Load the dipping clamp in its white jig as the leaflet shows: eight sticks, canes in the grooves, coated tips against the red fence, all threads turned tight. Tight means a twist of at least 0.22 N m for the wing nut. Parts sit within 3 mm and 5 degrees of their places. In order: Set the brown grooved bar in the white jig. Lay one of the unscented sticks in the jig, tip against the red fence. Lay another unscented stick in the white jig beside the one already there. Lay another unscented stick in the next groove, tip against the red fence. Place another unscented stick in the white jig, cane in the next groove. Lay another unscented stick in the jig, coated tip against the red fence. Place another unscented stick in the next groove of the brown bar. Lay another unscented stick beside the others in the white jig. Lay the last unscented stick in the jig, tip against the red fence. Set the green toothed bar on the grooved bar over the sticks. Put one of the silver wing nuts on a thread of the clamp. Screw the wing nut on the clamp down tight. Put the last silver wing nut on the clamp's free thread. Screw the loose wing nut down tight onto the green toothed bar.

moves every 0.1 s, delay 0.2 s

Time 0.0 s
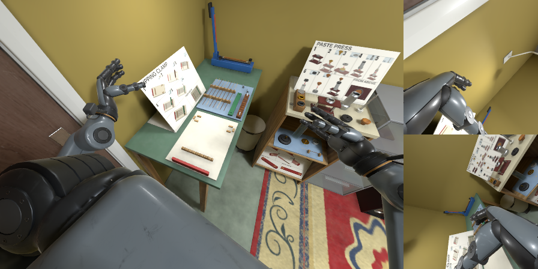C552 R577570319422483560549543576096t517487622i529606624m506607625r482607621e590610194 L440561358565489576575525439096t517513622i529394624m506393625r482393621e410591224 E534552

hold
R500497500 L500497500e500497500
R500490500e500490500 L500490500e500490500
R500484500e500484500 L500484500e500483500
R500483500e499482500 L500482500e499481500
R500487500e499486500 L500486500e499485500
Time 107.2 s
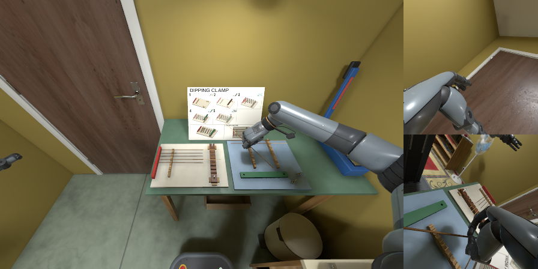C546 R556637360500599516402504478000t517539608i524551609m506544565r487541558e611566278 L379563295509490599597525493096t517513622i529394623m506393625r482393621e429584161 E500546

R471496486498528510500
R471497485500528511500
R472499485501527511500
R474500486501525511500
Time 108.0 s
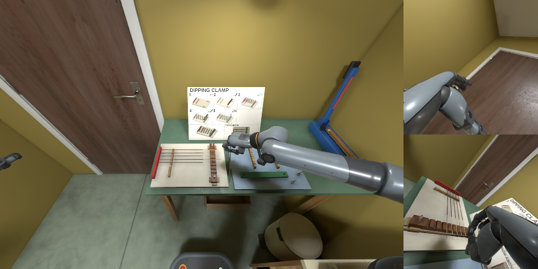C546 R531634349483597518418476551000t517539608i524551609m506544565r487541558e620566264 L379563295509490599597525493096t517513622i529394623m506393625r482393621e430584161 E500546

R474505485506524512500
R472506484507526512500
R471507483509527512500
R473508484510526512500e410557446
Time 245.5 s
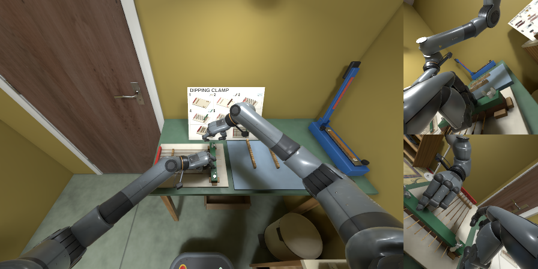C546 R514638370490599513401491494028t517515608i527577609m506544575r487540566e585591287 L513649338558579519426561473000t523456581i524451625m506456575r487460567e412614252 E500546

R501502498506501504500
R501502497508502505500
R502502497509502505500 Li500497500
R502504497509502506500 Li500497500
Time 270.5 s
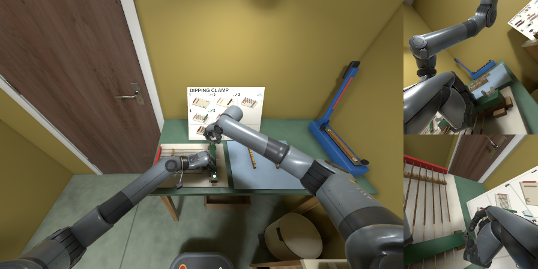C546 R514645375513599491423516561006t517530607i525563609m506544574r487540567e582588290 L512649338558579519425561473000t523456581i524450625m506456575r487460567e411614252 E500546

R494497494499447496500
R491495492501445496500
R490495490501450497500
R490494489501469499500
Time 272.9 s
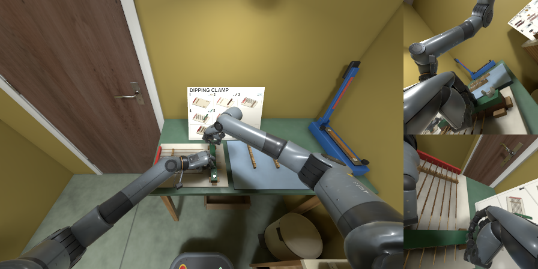C546 R514650375512599490422516561007t516530607i525563609m506544574r487540567e582587291 L512649338558579519425561473000t523456581i524450625m506456575r487460567e411614252 E500546

R501502496505556501500
R500502497505558499500
R499502496505559498500e449510508 Li500502499
R498501496504559497500t501501501e441501513
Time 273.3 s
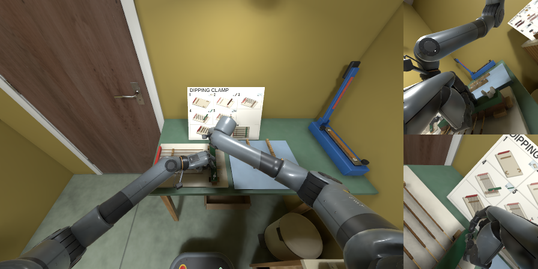C546 R514649374500600491489509599008t518529607i525563609m506544574r487540567e580598284 L512649338558579519425561473000t523456581i524450625m506456575r487460567e411614252 E500546

R498501496503559496500e432492517
R497501495501556496500e428482519
R496502494500552497500t501502500e431468522
R497501493499545498500e441458524
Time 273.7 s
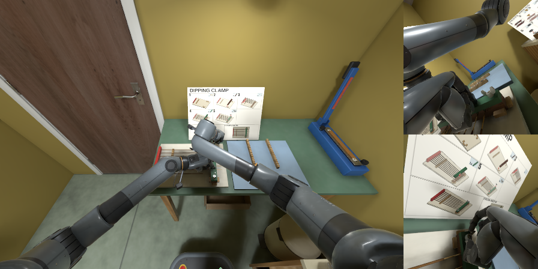C546 R514650374497600498570503571008t517529608i525563609m506544574r487540567e560602286 L512649338558579520425561473000t523456581i524450625m506456575r487460567e412614252 E500546

R500497495499527498500t500501499e460465518
R502495496499505499500e481482509
R502493498499480500500e509501501
R503491500500462500500e531509498
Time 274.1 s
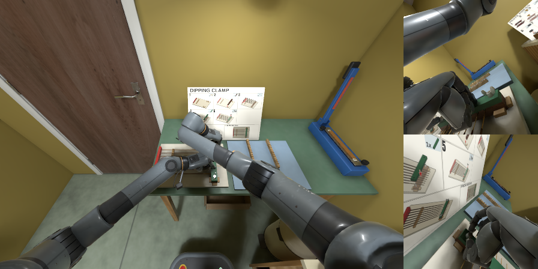C546 R513649373499600499599501517007t518530608i525563609m506544574r487540567e543592291 L513649338558579519425561473000t523456581i524450625m506456575r487460567e412614252 E500546

R503492500500453500500e541509496
R502492501499449501500t500499500e543504495
R502495501497447502500e543498496
R502499502496447503500e539492498
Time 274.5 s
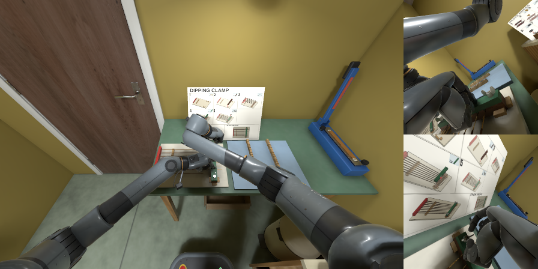C546 R514646373500600499581501559006t517530607i525563609m506544574r487540567e557598289 L512649338558579519425561473000t523456581i524450625m506456575r487460567e412614252 E500546

R501501502496448502500
R500501501496447502500
R499501501495447501500
R499501502496448500500
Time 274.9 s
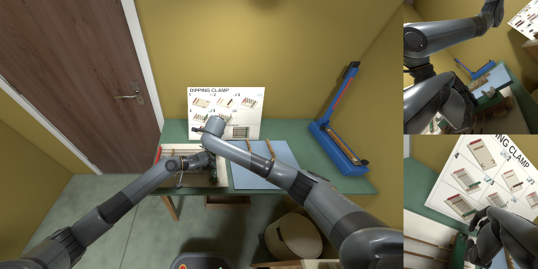C546 R514644374501600493514507599007t517530607i525563609m506544574r487540567e577597286 L512649338558579519425561473000t523456581i524450625m506456575r487460567e412614252 E500546

R499500502496448499500
R499500501496448498500
R498499500496448498500
R497498498497447497500
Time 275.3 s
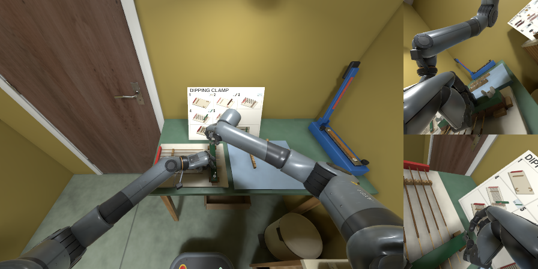C546 R514645374509599490440514579007t517530607i525563609m506544574r487540567e584588289 L512649338558579519425561473000t523456581i524450625m506456575r487460567e412614252 E500546

R497498497498448496500
R496497496499448496500 Li500503498
R492496494500446496500 Li500503498
R491495492501447496500 Li500503498
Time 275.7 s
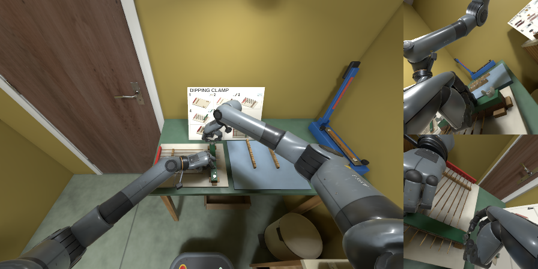C546 R514645375520598498403520513007t517530607i525563609m506544574r487540567e576580297 L512649338558579519425561473000t523456581i524450625m506456575r487460567e412614252 E500546

R491495490501463498500 Li500502498
R491494489501483500500
hold
Li500503498
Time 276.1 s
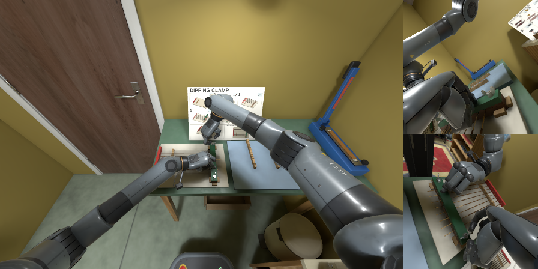C546 R513644376522597513417525450007t517530607i525563609m506544574r487540567e560574302 L512649338558579519425561473000t523456581i524450625m506456575r487460567e412614252 E500546

hold
hold
hold
R494496492
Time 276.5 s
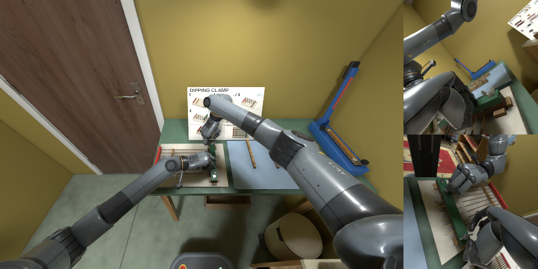C546 R513644375521597514419526448007t517530607i525563609m506544574r487540567e559574302 L512649338558579519425561473000t523456581i524450625m506456575r487460567e411614252 E500546

R494498492
R493503492501500501500
R493508492501501501500
R495509491
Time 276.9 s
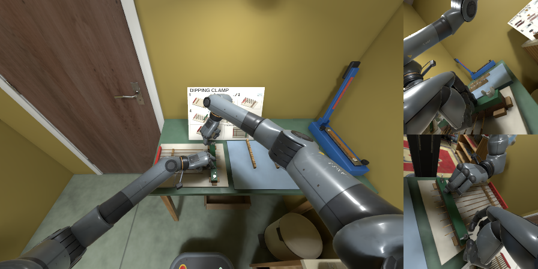C546 R513644375521597514418526448007t517530607i525563609m506544574r487540567e559574303 L512649338558579519425561473000t523456581i524450625m506456575r487460567e412614252 E500546

R496506491500503501500 Li500502499
R496502493500512502500
R496498493501520503500
R499497494501525503500e507501500
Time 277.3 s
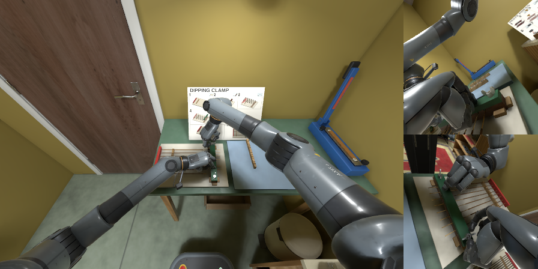C546 R513649375522597512416525452007t517530607i525563609m506544574r487540567e557576302 L512649338558579519425561473000t523456581i524450625m506456575r487460567e412614252 E500546

R501498496500526503500
R504501499500535503500
R505502499500547504500
R505502498501552505500t501501500
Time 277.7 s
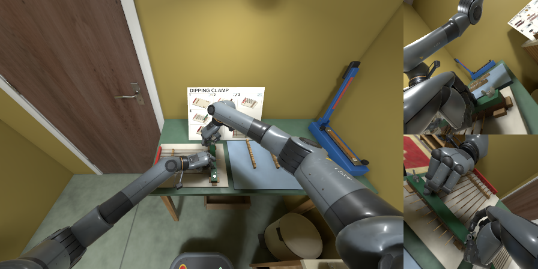C546 R512650375522597504404522484008t516529608i525563609m506544574r487540567e567579300 L512649338558579519425561473000t523456581i524450625m506456575r487460567e411614252 E500546

R504502498502553505500e514519485
R503502498503552504500t502501500
R502501498504551503500
R501501498504552503500
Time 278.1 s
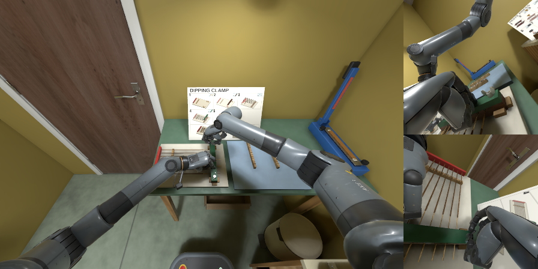C546 R514650375514599491417516554007t516530607i525563609m506544574r487540567e581585292 L512649338558579519425561473000t523456581i524450625m506456575r487460567e411614252 E500546

R501502497505554502500
R501502497505557500500
R500502496505559498500
R499502496505559497500
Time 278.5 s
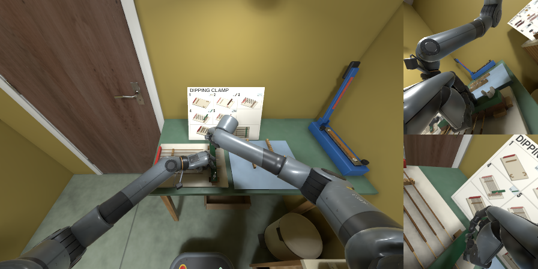C546 R514650374501600490479510597007t517530607i525563609m506544574r487540567e582595285 L512649338558579519425561473000t523456581i524450625m506456575r487460567e411614252 E500546

R498501496504558496500e436498515
R497501496502559496500e429486520
R497501495500555497500t501500501e428476521
R496502494499551498500e432462523
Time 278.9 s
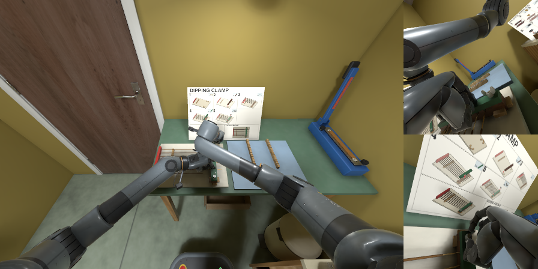C546 R514650374498600498561503579007t517530607i525563609m506544574r487540567e564602285 L512649338558579519425561473000t523456581i524450625m506456575r487460567e412614252 E500546

R498500494499537498500e449459521
R501495495499517498500e471470514
R502493497499494499500e498487506
R503492499500474500500t500501499
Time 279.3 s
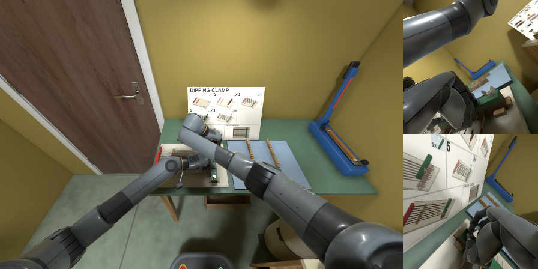C546 R513650373499600499598501520007t517530608i525563609m506544574r487540567e544593292 L512649338558579519425561473000t523456581i524450625m506456575r487460567e412614252 E500546

R503492500500461501500
R502493500499454501500 Li500503498
R502493501499450501500t499500500 Li500503498
R502496502497448502500
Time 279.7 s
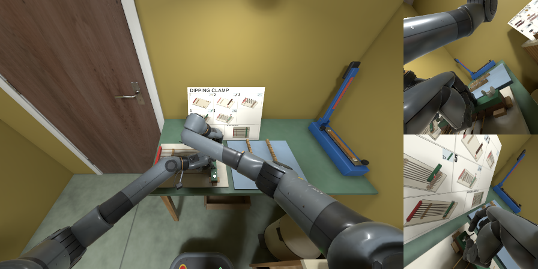C546 R514647373499600499588501548007t518530608i525563609m506544574r487540567e555595292 L512649338558579519425561473000t523456581i524450625m506456575r487460567e412614252 E500546

R502499502496447502500 Li500502498
R501500501496447502500
R500501501496447502500
R499501502495448501500e512477510
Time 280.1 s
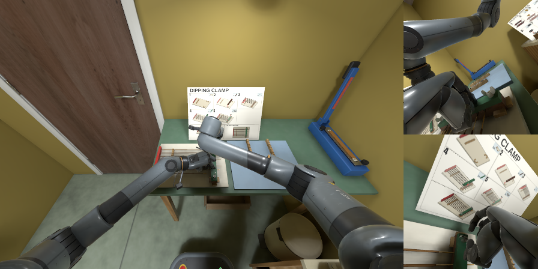C546 R514645374500600494530505595007t517530608i525563609m506544574r487540567e576594288 L512649338558579519425561473000t523456581i524450625m506456575r487460567e412614252 E500546

R499500502496448500500
R499500501496449499500
R499500500496450498500
R498499500496449497500
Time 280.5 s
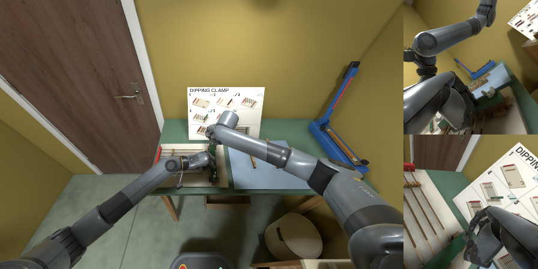C546 R514645374507599490453512588007t517530608i525563609m506544574r487540567e586586289 L512649338558579519425561473000t523456581i524450625m506456575r487460567e412614252 E500546

R497498499497448497500
R496498498498448497500
R495498496500447496500
R492496493501445496500
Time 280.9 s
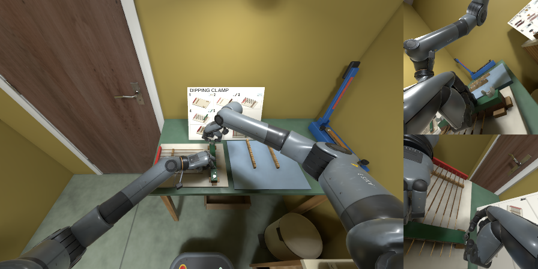C546 R514645375518598495407519530007t517530608i525563609m506544574r487540567e580578297 L512649338558579519425561473000t523456581i524450625m506456575r487460567e411614252 E500546

R491496490501447496500
R491496489501464497500
hold
hold
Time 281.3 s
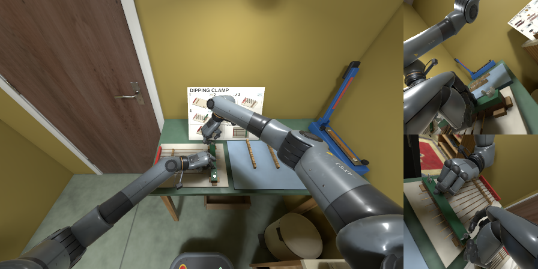C546 R513645375522597512413525457007t517530608i525563609m506544574r487540567e563573302 L512649338558579519425561473000t523456581i524450625m506456575r487460567e412614252 E500546

hold
R493496491
hold
hold
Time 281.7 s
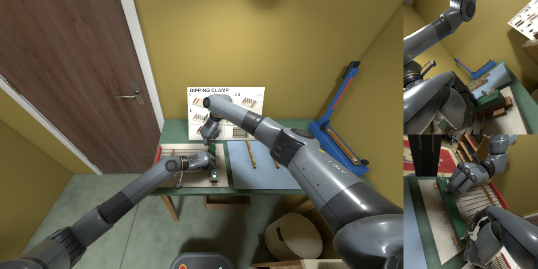C546 R513644375522597514419526448007t517530608i525563609m506544574r487540567e559573303 L512649338558579519425561473000t523456581i524450625m506456575r487460567e411614252 E500546

R494501491500499501500
R494506491500501501500
R494508492501501501500
R496508491501501501500
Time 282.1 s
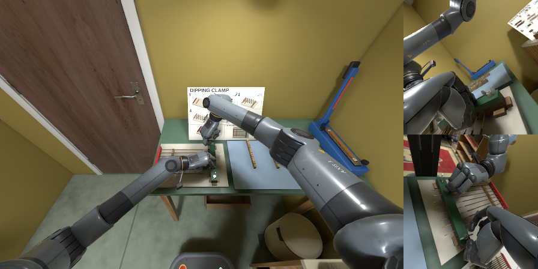C546 R513645375522597514419526448007t517530608i525563609m506544574r487540567e559573303 L512649338558579519425561473000t523456581i524450625m506456575r487460567e412614252 E500546

R496504492500508502500
R496499493500517503500
R498497494501522503500
R500498495501524503500e505501499
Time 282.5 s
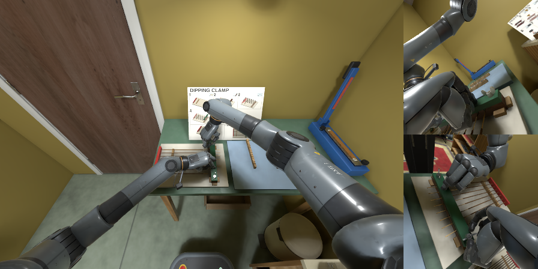C546 R513650375522597511414525455007t517530608i525563609m506544574r487540567e558575302 L512649338558579519425561473000t523456581i524450625m506456575r487460567e412614252 E500546

R501499497500529503500e505501499
R503500499500541504500
R504502499500550505500t501500499
R505502498501552505500t502500499
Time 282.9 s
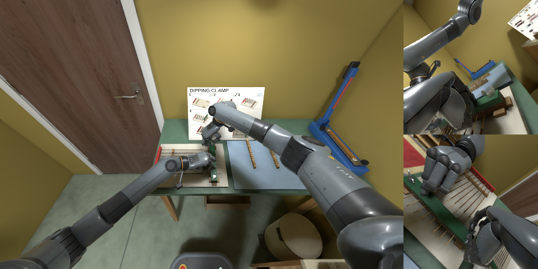C546 R513650375522598503403522491007t516530608i525563609m506544574r487540567e569577300 L512649338558579519425561473000t523456581i524450625m506456575r487460567e411614252 E500546

R504502498503550504500
R502502498504549503500t502500500
R501501498504549503500e495522489
R501501497504551502500
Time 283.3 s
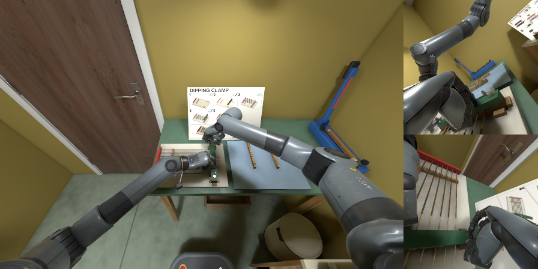C546 R514650375512599490422516560007t517530607i525563609m506544574r487540567e583582293 L512649338558579519425561473000t523456581i524450625m506456575r487460567e411614252 E500546

R501502497504554501500
R500502497505557500500
R500502496505559498500
R499502496504559497500e442509512
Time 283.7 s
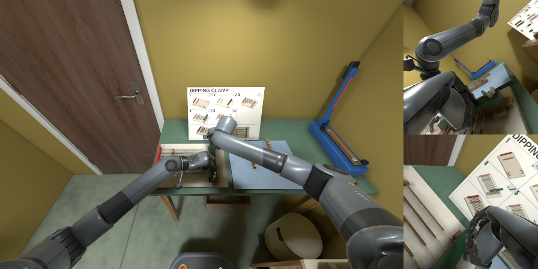C546 R514650374501600490485510598007t517529607i525563609m506544574r487540567e583592287 L512649338558579519425561473000t523456581i524450625m506456575r487460567e411614252 E500546

R498502496503559496500e433499516
R497501495502556496500t501501501e427490516
R497501494500549497500e431480516
R497501494499545498500e434468518
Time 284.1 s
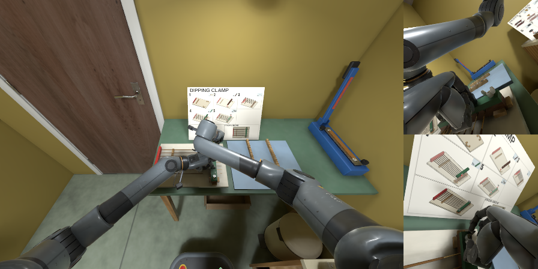C546 R514650374497600498567503574008t517529607i525563609m506544574r487540567e564598288 L512649338558579519425561473000t523456581i524450625m506456575r487460567e411614252 E500546

R499500494499533498500e446468515
R501497495499516498500e465478509
R501495496499494499500e489495502
R502492499499471500500t501501499e517508497
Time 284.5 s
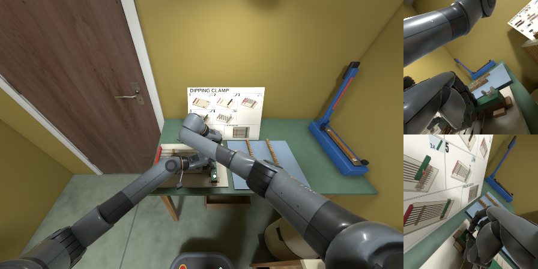C546 R513650373499600499598501519007t517530608i525563609m506544574r487540567e544592292 L512649338558579519425561473000t523456581i524450625m506456575r487460567e412614252 E500546

R503492500499457501500
R503492501499451501500t500500499
R502493501499448501500t499499500
R502496501498447502500
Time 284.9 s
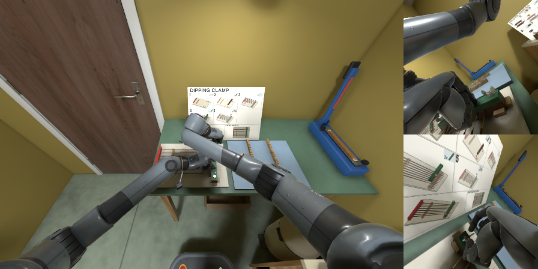C546 R514646373499600499587501550006t518531608i525563609m506544574r487540567e554597290 L512649338558579519425561473000t523456581i524450625m506456575r487460567e412614252 E500546

R502500501496447503500
R501501502495447502500
R500501502496448501500
R499501502496448501500
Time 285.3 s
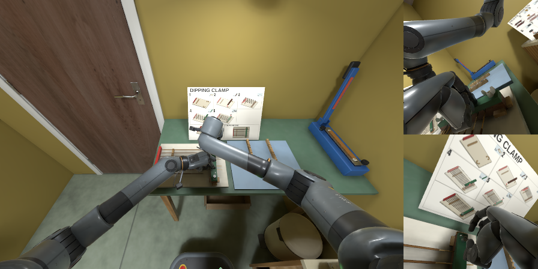C546 R514645374500600494525506597007t517530608i525563609m506544574r487540567e576597286 L512649338558579519425561473000t523456581i524450625m506456575r487460567e412614252 E500546

R499501501495448500500
R499500501496447499500
R499499501496448498500
R498499500497447497500
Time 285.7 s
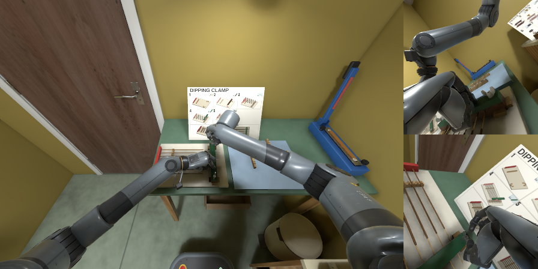C546 R514645374507599490450513586007t517530608i525563609m506544574r487540567e585589288 L512649338558579519425561473000t523456581i524450625m506456575r487460567e411614252 E500546

R496498498498447497500
R496498497499448496500
R494497495500447495500
R492496492501445495500
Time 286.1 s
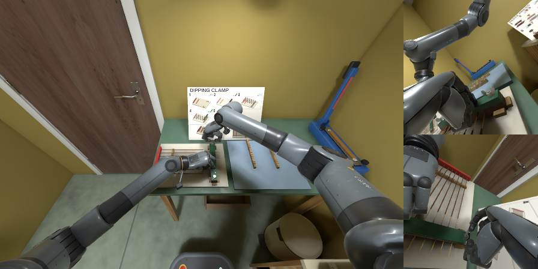C546 R514645375519598496405519524007t517530608i525563609m506544574r487540567e578580296 L512649338558579519425561473000t523456581i524450625m506456575r487460567e411614252 E500546

R492496490501452496500
R491495490500471499500
R492494490
hold
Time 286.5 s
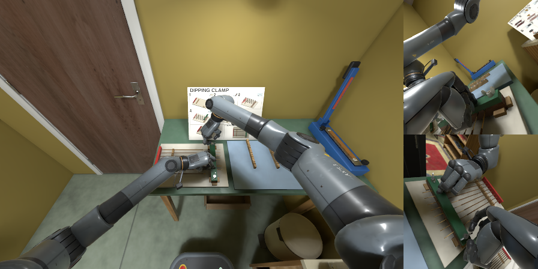C546 R513645375522597513415526454007t517530608i525563609m506544574r487540567e562575302 L512649338558579519425561473000t523456581i524450625m506456575r487460567e412614252 E500546

hold
hold
hold
R493496492
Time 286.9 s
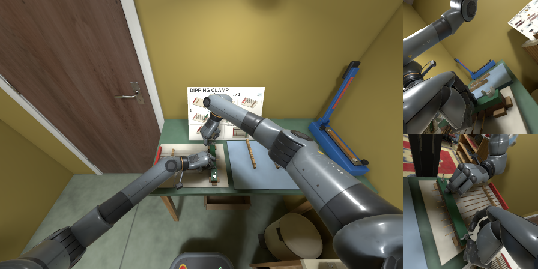C546 R513644375521597514419525447007t517530608i525563609m506544574r487540567e559574303 L512649338558579519425561473000t523456581i524450625m506456575r487460567e411614252 E500546

R494498492
R494502492501501501500
R494507492501502501500
R495509491501501501500
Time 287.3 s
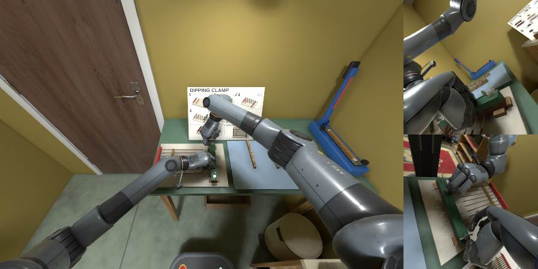C546 R513645375521597514419525447007t517530608i525563609m506544574r487540567e558574303 L512649338558579519425561473000t523456581i524450625m506456575r487460567e412614252 E500546

R496507491501502501500
R496502492501510502500
R497498493500519502500
R499497495500523503500e501499500
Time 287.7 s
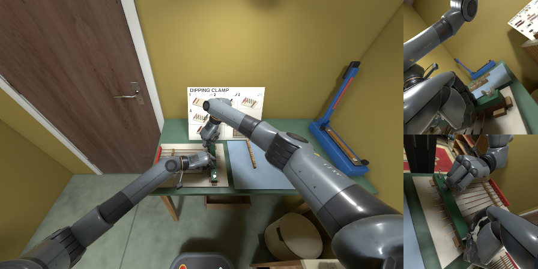C546 R512649375522597513416525452007t517530608i525563609m506544574r487540567e557576302 L512649338558579519425561473000t523456581i524450625m506456575r487460567e412614252 E500546

R499498496500523503500
R502499498500529503500
R503501498500541504500
R504501498501550505500
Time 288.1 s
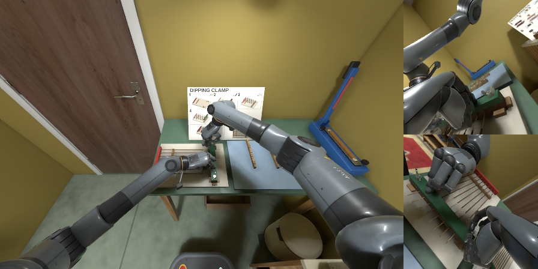C546 R513650375522597505404523482007t517530608i525563609m506544574r487540567e566578300 L512649338558579519425561473000t523456581i524450625m506456575r487460567e411614252 E500546

R504502498502553505500
R504502498503552504500t502501500e509519486 Li500502499
R503502498503551503500
R501502498504551503500
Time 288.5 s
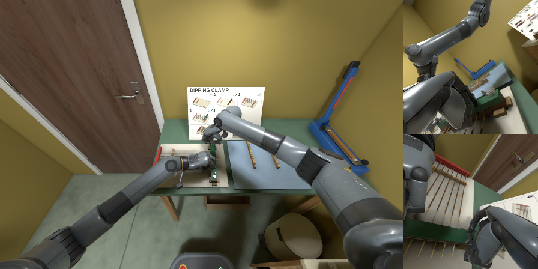C546 R514650375515599492413517547007t516529608i525563609m506544574r487540567e580584294 L512649338558579519425561473000t523456581i524450625m506456575r487460567e411614252 E500546

R501502497505553502500
R501502497505556501500
R500502497505558499500
R500502496505559497500
